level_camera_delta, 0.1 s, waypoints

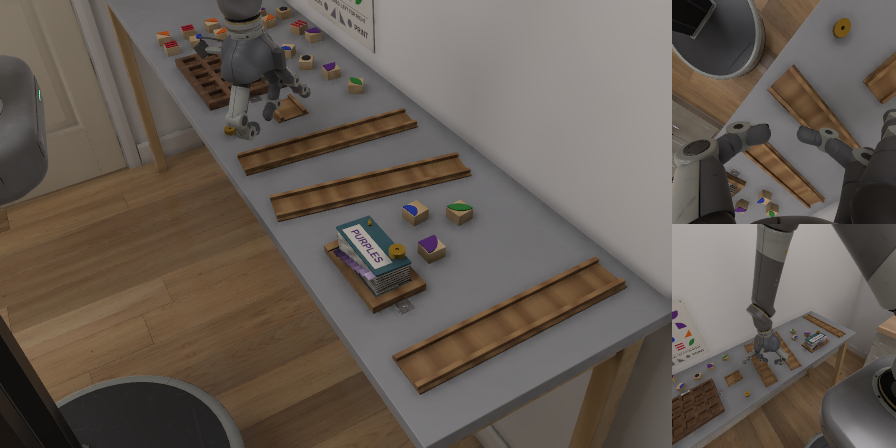R -177 624 999, 1 100 -1, 40 0 92, 32, tips 0 -29 158, 30 125 157, 0 26 160, -30 119 162. Camera 723, -4 66 75, 100 7 0

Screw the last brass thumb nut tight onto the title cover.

R440500580500413501501t500500500i500499500m500500500r500505495
